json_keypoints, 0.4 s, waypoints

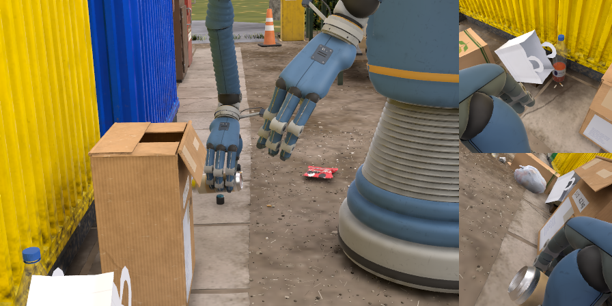R 340 -574 190, 13 7 -99, 81 57 15, 58, tips 27 30 198, 37 113 200, 7 114 199, -22 114 194. L 625 -84 523, -13 -40 -91, -96 -17 22, 154, tips 27 17 196, 37 -167 198, 7 -168 200, -22 -169 194. Camera 1616 738 845, -67 -68 -29, -71 70 -3
{"right": {"points": [324.5, -582.8, 308.2, 308.8, -596.4, 183.8, 371.7, -552.4, 195.2], "thumb": [27.1, 30.3, 198.0], "index": [36.7, 113.4, 199.7], "middle": [7.1, 114.3, 199.1], "ring": [-21.9, 114.3, 193.5]}, "left": {"points": [640.8, -35.8, 631.6, 541.2, -98.8, 541.8, 708.0, -69.1, 503.9], "thumb": [26.5, 17.3, 196.4], "index": [37.1, -167.1, 198.5], "middle": [7.1, -167.7, 199.6], "ring": [-22.0, -168.6, 193.7]}}

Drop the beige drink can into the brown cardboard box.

{"right": {"points": [327.7, -615.2, 446.2, 328.5, -575.9, 328.6, 385.7, -562.2, 350.3], "thumb": [26.8, 40.7, 196.8], "index": [36.6, 107.8, 199.0], "middle": [7.2, 111.9, 198.7], "ring": [-21.8, 112.6, 193.4]}, "left": {"points": [626.4, -38.5, 576.0, 535.4, -149.2, 538.7, 684.3, -108.8, 459.2], "thumb": [26.4, 17.3, 196.4]}}
